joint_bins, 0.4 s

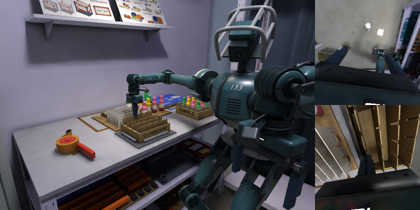R joints 93 84 -89 105 -86 94 7, 385 -436 116, -1 4 -100, -24 97 5, 2. L joints -24 122 28 95 119 -88 19, 426 406 239, 0 0 -100, 0 -100 0, 110. Torso joints 325. Base. Camera 774 610 512, -44 -85 -29, -89 46 0

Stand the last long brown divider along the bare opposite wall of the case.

123 128 125 128 125 120 127 0 128 128 128 128 128 128 128 255 128 128 128 128
